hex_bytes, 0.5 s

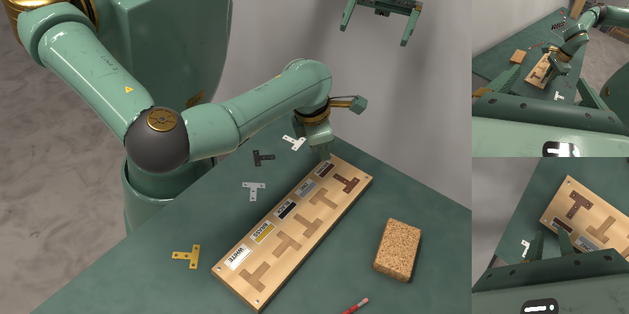R 190 610 587, 33 94 13, 9 10 -99, 28. L 276 404 715, -40 40 -83, -91 -3 42, 110. Camera 676, 0 74 68, 100 0 0

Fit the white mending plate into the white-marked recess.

6FC6C37E69949143EDC558008007FF800800800000
